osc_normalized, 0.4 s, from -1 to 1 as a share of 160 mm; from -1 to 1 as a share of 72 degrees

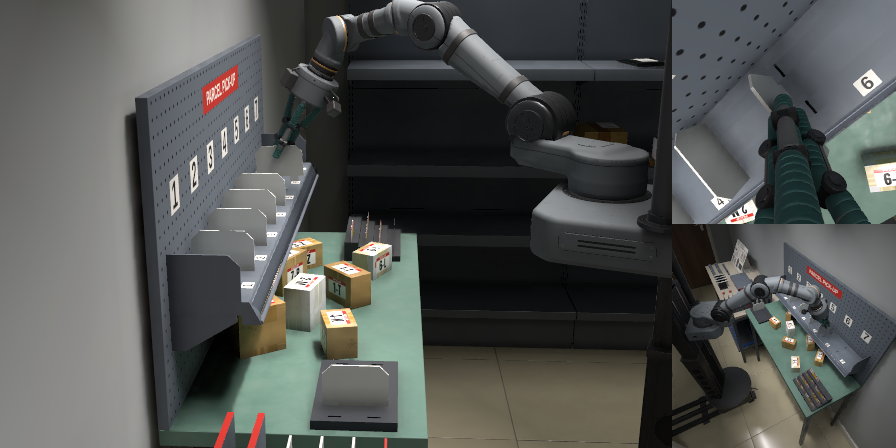R 796 -115 289, 45 16 -88, 34 -94 0, 7. Camera -175 1602 706, 42 -86 -29, -90 -43 -1

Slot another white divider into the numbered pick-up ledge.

[0.106, -0.016, -0.058, 0.016, -0.021, 0.018, 1.00]
